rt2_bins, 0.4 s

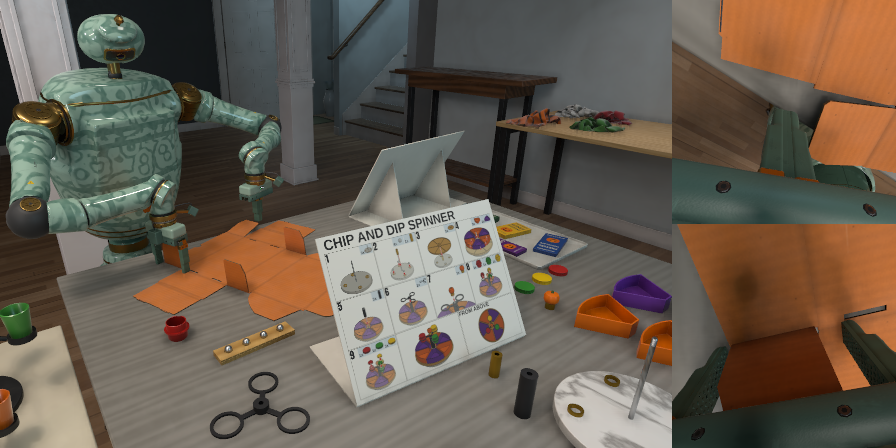R 380 -122 14, 2 1 -100, 100 -1 2, 99. L 384 235 29, 0 -1 -100, -1 -100 1, 0. Base. Camera 1381 -859 617, -49 78 -39, 85 53 -1

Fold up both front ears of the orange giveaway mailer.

0 128 128 128 128 128 128 23 128 115 128 128 128 128 255 128 128 128
